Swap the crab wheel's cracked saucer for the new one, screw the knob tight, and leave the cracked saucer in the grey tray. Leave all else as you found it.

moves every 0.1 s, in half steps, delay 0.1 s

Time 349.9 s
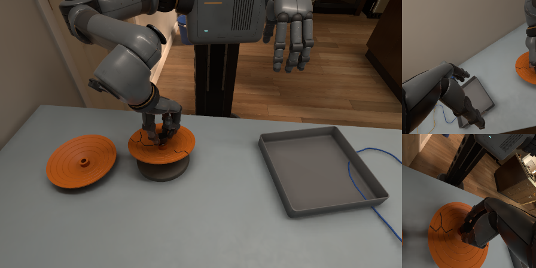C547 R475610348498598479563517576025t516525623i525567625m506566624r486542557e419562413 L539562365500600501492499600096t517513622i529394623m506393625r482393621e620540420

R498500500497608477500t501497500i500504500m500503500e435480574
R498498500497610477500t500493500i501509499m500510500r500499504
R500498502497610475500t500495500i501507499m500510499r500499505
R500498502497606475500m500507500r500499505
R500500502498592479500i500501500m500501500r500499505
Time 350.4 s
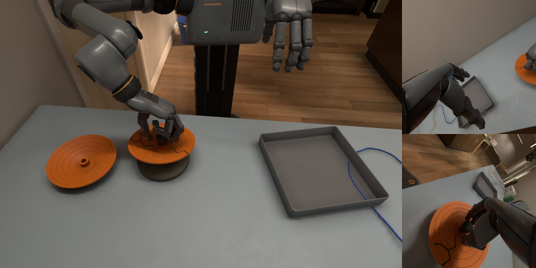C547 R474609347497598479599501487041t516519623i526576625m506576624r487541561e404556434 L538562365500600501492499600096t517513622i529394623m506393625r482393621e619540420

R500500502498578481500i500499500r500499505
R502500502498572483500
R503500503498568483500
R503500503497568485500
R502500502499570485500
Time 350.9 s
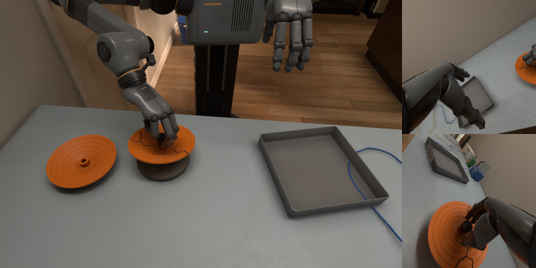C547 R474609347498598480566486426041t516518623i526575625m506576624r487540566e401553442 L538562365500600501492499600096t517513622i529394623m506393625r482393621e619540420

R502500500498582481500
R502500500498598479500
R500498498497608479500
R500498498497608479500
R502498500496598481500
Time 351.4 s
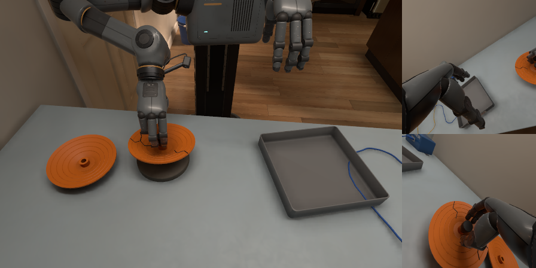C547 R474610348499598480484480403041t516518623i526575625m506576624r487540566e405567432 L538562365500600501492499600096t517513622i529394623m506393625r482393621e619540420

R502498500499580485500
R502500500500550492500
R500498500500522498500
hold
hold
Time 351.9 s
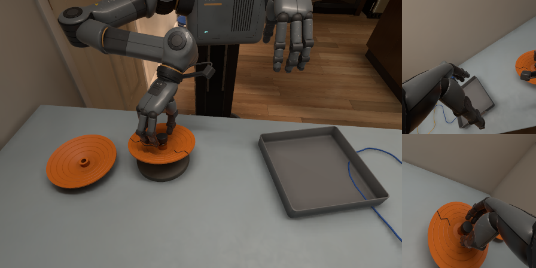C547 R474609348498598479438483424041t516518623i526575625m506576624r487540566e411574423 L539562365500600501492499600096t517513622i529394623m506393625r482393621e619540420

R500500500502498502500i500499500
R498500498502496502500t500506500i499494500m500494500
R498498498500492502500t500511500i499488500m500489500
R498498500500490502500t500511500i499488500m500489500
R500500502502484502500t500506500i500495500
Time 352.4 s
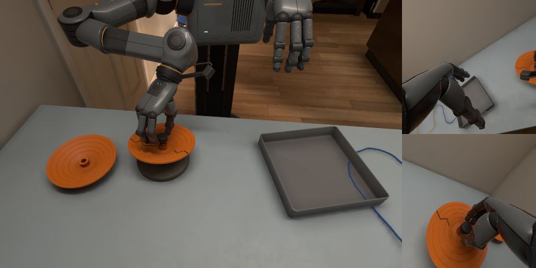C547 R474609348498598479441482421026t516525623i525567625m506568624r487540566e411573424 L539562365500600501492499600096t517513622i529394623m506393625r482393621e619540420

R500500500501472506500t500497500i500500499m500495500
R498502500501440513500t501503499i500496499m500500499e464458549
R498502500502408517500t501510498i499492499m500498499r500500498
R500502502504392519500t501517496i499491498m500496498r500500497
R502502502503390521500i499490497
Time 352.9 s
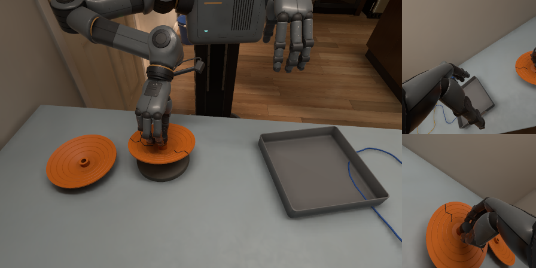C547 R474609347497598480492480402022t517526624i525566625m506563623r487540565e402562437 L538562365500600501492499600096t517513622i529394623m506393625r482393621e620540420

R500502500502402519500m500496498r500500497e487440542
R500502500503416515500i499488496m500495498r500500497
R500502500503424513500i499488497r500500497
R498502500501428515500r500500497
R498502500501428515500
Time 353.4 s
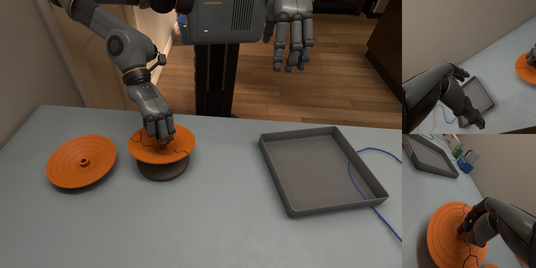C547 R474609347497598480569487429021t516528623i525567625m506562623r487540561e401552441 L539562365500600501492499600096t517513622i529394623m506393625r482393621e620540420

R498504500503428515500r500501497
R500504500504422517500
R500504502504412519500
R500504502504402519500r500501499
R500504502505396522500
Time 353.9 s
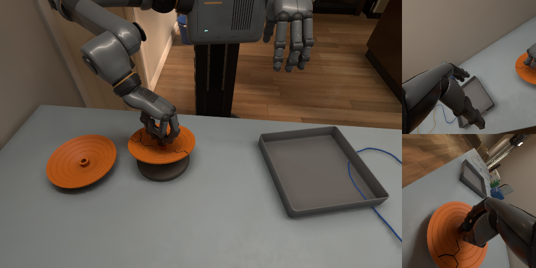C547 R475609347498598479600501494020t516528623i525567625m506563623r487541557e407557429 L539562365500600501492499600096t517513622i529394623m506393625r482393621e620540420

R500504502505392526500e560524415
R499504504505388526500
R497504503503400523500e564498434 Le502498502
R495502503504416519500
R495502503503444515500
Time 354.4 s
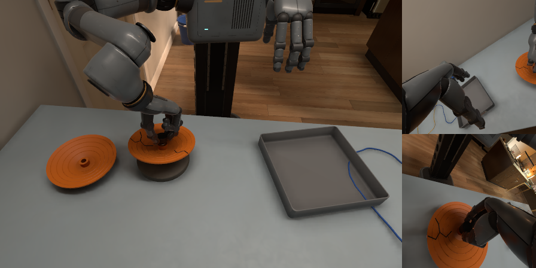C547 R475609347499598479560518578021t515527623i525566625m506562623r487542557e422560410 L539562365500600501492499600096t517513622i529394623m506393625r482393621e620539420

R496502501502474509500
Rt504514497r500501500
hold
Rt504513497i499490497
R494502501500504500500t502506499i500495499m500498500
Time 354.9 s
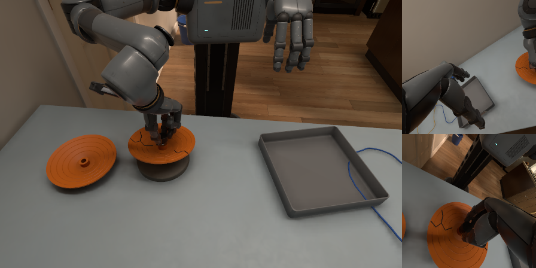C547 R476609347498598480544519588021t515527623i525566625m506562623r486543557e425560408 L539562365500600501492499600096t517513622i529394623m506393625r482393621e620539420

R496500501t499500500i500501500m500501500r500499500
R496500501498514498500t500499500
R496502501499530496500t500499500i500502500m500502500
R496502501498558489500t501498500i500502500m500502500e465492529
R496500499498588481500t501497500i500503500m500503500
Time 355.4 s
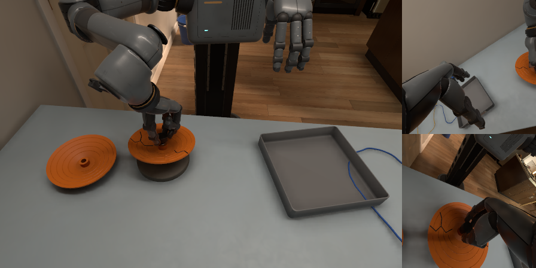C547 R475609347498598479563517575026t515524623i525568625m506565624r487542557e420560412 L539562365500600501492499600096t517513622i529394623m506393625r482393621e620539420

R498500500497606477500t501492500i501508500m500510500r500499504
R498498500497612477500t501494500m500511500r500499505
R498498502497610475500i500504499r500500506e442470586
R500498500497608475500t501499500m500502500r500499506 L504500501
R500498500498598479500t501500500m500499501
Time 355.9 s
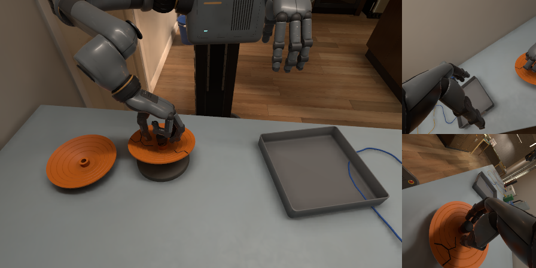C547 R474609347497598479599501488042t516518623i526575625m506577624r487541564e405554432 L538562365500600501492499600096t517513622i529394623m506393625r482393621e620539420

R502498502498586481500r500499503
R502498502498576481500
R502500502498572483500 L498500500
R501500504498570483500
R503500503498570483500
